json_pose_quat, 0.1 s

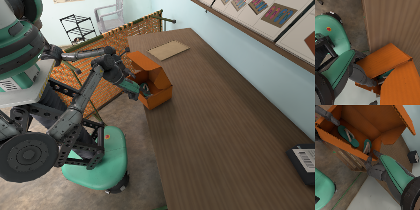R 377 -108 891, -21 -15 -97, 96 16 -23, 0, tips 38 83 86, 27 144 97, 5 40 64, -10 38 59, -21 38 54. L 415 90 841, 48 -85 -20, 11 -17 98, 81, tips 14 0 126, 20 -100 126, 4 -92 126, -13 -93 122, -28 -94 108. Base. Camera 410 -581 1369, 13 65 -75, 97 -25 -4
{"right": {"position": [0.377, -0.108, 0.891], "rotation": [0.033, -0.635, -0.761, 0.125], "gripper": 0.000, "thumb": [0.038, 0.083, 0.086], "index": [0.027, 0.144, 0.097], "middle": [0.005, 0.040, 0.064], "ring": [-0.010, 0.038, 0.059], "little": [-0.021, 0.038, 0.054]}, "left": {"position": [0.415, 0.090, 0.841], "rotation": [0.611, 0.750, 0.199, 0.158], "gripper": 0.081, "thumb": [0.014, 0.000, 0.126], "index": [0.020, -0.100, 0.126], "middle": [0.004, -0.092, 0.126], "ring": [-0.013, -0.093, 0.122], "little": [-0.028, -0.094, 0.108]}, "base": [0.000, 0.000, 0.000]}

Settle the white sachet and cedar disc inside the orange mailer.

{"right": {"position": [0.380, -0.118, 0.887], "rotation": [0.022, -0.632, -0.763, 0.134], "index": [0.027, 0.147, 0.093]}, "left": {"position": [0.415, 0.090, 0.842], "rotation": [0.613, 0.748, 0.199, 0.159], "gripper": 0.066, "thumb": [0.015, -0.029, 0.127], "index": [0.019, -0.080, 0.129], "middle": [0.004, -0.079, 0.125], "ring": [-0.013, -0.086, 0.122]}}
